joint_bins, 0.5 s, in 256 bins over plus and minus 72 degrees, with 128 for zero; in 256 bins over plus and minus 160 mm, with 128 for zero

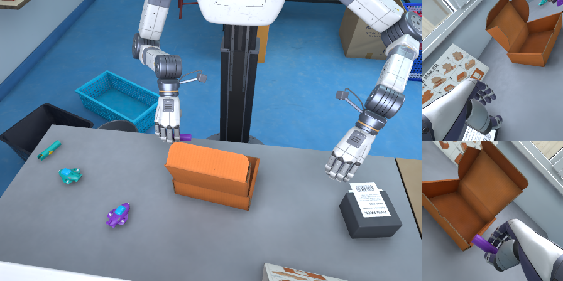R joints -2 23 -23 125 7 -79 25, 429 -164 884, -3 0 -100, 99 12 -3, 19, tips 15 30 124, 20 64 126, 3 64 125, -13 60 122, -28 61 109. L joints 14 59 -28 101 70 -50 -18, 503 327 896, 0 0 -100, -80 61 0, 37, tips 15 -21 124, 21 -73 125, 4 -73 125, -13 -73 122, -27 -76 109. Torso joints 798. Base. Camera 1093 57 1608, -67 -11 -74, -14 99 -1

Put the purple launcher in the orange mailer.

154 113 96 90 112 118 167 10 128 128 128 128 128 128 128 128 128 128 128 128 128 128 128 128 128 128 129 128 128 128 97 128 128 128 128 128 128 128 128 128 128 128 128 128 128 128 128 128 128 128
